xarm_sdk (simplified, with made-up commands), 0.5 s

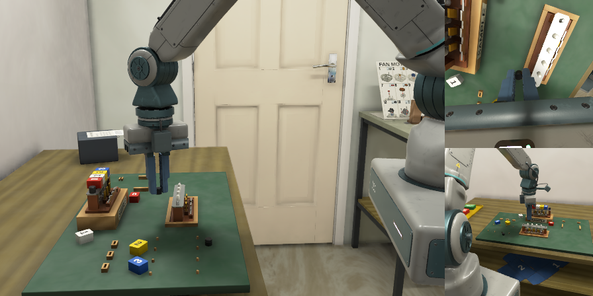R 585 38 83, 0 0 -100, -84 -54 0, 11. Base. Camera 347 778 354, 15 -96 -25, -99 -15 0
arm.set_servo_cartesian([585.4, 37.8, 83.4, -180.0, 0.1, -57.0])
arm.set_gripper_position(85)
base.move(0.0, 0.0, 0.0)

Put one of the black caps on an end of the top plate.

arm.set_servo_cartesian([546.2, 48.9, 81.4, -180.1, 0.1, -78.0])
arm.set_gripper_position(4)
